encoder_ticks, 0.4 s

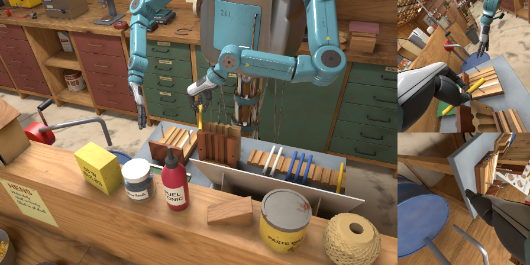R joints 29 57 -68 92 15 -17 -33, 473 -320 73, 73 -33 -60, 17 94 -31, 28, tips 55 104 74, 27 143 97, 4 150 106. L joints 51 33 -67 108 50 -63 14, 421 47 210, -2 0 -100, -60 80 1, 0, tips 16 -36 124, 17 -56 125, 7 -45 63. Torso joints 505. Base. Camera 1099 591 835, -59 -49 -64, -59 80 -6
2382,2695,1273,3098,2220,1852,1674,28,55,104,74,27,143,97,4,150,106,2624,2424,1290,3279,2622,1334,2208,0,16,-36,124,17,-56,125,7,-45,63,505,0,0,2048

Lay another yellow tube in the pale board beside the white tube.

2382,2695,1273,3098,2221,1853,1674,28,55,104,74,27,143,97,4,153,102,2665,2296,1246,3114,2755,1380,1967,0,16,-46,121,18,-45,122,7,-45,63,505,0,0,2048
